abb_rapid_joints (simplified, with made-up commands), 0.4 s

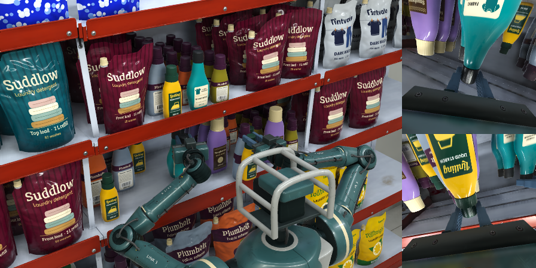R joints 134 60 -83 141 51 -87 81, 408 -196 1248, 100 0 0, 0 100 0, 31. L joints 91 19 -53 113 24 -81 56, 522 0 1251, 94 -34 0, 34 94 0, 33. Torso joints 285. Base. Camera -830 854 2121, 73 -50 -47, -56 -83 0
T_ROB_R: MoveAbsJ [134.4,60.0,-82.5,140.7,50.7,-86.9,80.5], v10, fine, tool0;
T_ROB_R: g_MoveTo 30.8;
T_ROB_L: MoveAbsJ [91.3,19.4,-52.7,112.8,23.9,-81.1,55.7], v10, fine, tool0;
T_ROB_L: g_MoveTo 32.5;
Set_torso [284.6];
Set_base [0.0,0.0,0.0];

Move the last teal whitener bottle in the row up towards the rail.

T_ROB_R: MoveAbsJ [134.5,60.0,-82.5,140.8,50.7,-86.9,80.5], v10, fine, tool0;
T_ROB_R: g_MoveTo 0.0;
T_ROB_L: MoveAbsJ [89.6,17.9,-51.2,110.0,28.6,-71.4,51.4], v100, fine, tool0;
T_ROB_L: g_MoveTo 0.0;
